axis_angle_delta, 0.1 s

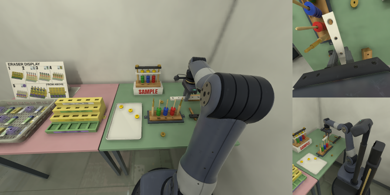R 500 -122 122, 0 0 -100, 100 3 0, 23. Base. Camera 26 150 539, 76 -3 -65, -3 -100 0

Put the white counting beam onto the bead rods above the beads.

position: -0.5 4.6 2.5; rotation: 0.74 0.07 -0.67 0.5; gripper: 1.8
base: 0.0 0.0 0.0
